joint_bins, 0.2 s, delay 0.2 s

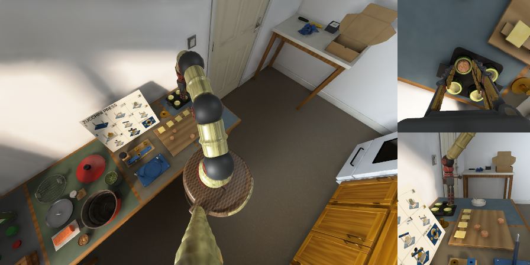R joints 32 51 25 58 1 45 -53, 653 -393 62, 1 0 -100, -34 94 0, 47. Torso joints 375. Base. Camera 22 138 986, 28 -33 -90, -75 -66 0

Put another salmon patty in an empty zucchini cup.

127 105 141 154 128 112 129 91 128 128 128 128
